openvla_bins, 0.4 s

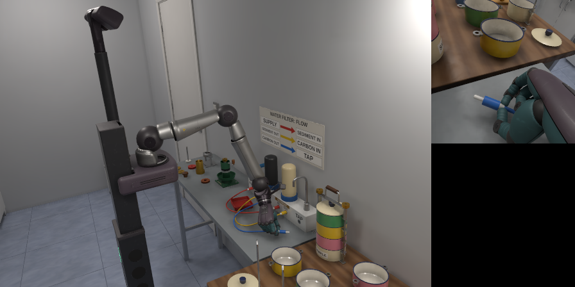R 275 397 1457, 47 87 14, -35 33 -88, 0, tips 18 37 106, 19 54 108, 7 45 62, -11 42 56, -22 42 51. Base. Camera 1701, -9 -94 -32

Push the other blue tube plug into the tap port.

145 122 137 122 66 111 0 128 128 128 128 128 128 128 128 128 128 128 128 128 128 128 128 128 128
